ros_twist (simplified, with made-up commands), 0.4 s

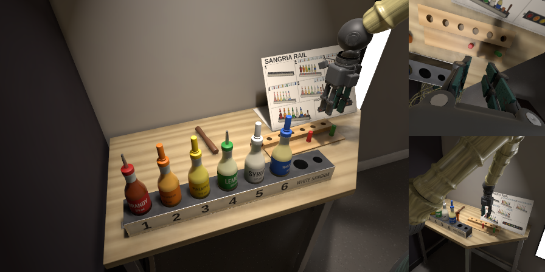R 576 -451 175, 1 1 -100, -30 -95 -1, 34. Camera 208 276 623, 68 -40 -61, -55 -84 -6

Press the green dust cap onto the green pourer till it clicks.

twist: {linear: {x: 0.020, y: -0.146, z: -0.146}, angular: {x: 0.00, y: 0.00, z: 0.00}}
gripper: {position: 0.034}
